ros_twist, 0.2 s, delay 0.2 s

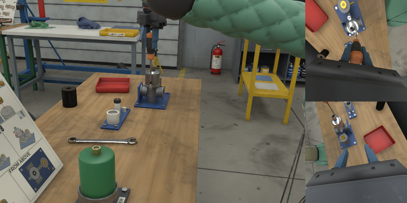R 836 -247 226, -1 66 -75, 100 1 0, 50. L 739 6 252, 0 0 -100, -87 49 0, 29. Camera 399 1098 467, 27 -89 -36, -95 -30 2

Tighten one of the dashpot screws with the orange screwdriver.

right_twist: {linear: {x: 0.000, y: 0.000, z: 0.000}, angular: {x: 0.00, y: 0.00, z: 0.00}}
right_gripper: {position: 0.050}
left_twist: {linear: {x: 0.004, y: -0.008, z: -0.001}, angular: {x: 0.02, y: -0.02, z: -2.09}}
left_gripper: {position: 0.000}
